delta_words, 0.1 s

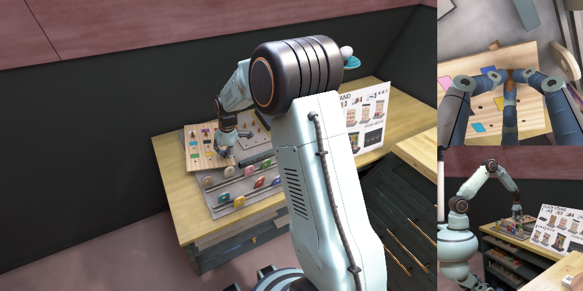R 30 629 509, 0 100 0, -57 0 -82, 7, tips 0 -12 146, 10 6 147, -10 5 147. Base. Camera 697, 0 75 66, 100 0 0

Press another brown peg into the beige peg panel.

R left 3 down 4 away 1 tipaway 0 close 7t500504498i495496497m505497496 B500500500
